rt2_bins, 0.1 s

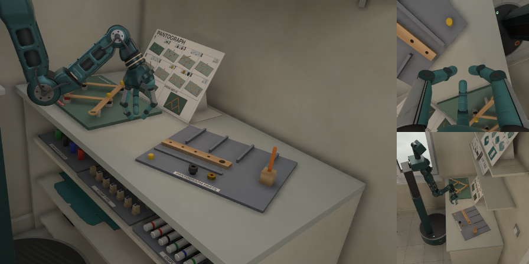R 303 -262 897, 1 1 -100, -23 97 1, 28, tips 0 -22 153, 19 11 153, -19 11 152. Base. Camera -629 -916 1393, 82 38 -43, 47 -88 12

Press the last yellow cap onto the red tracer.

0 119 112 123 128 128 124 208 128 128 128 128 128 128 128 128 128 128 128 128
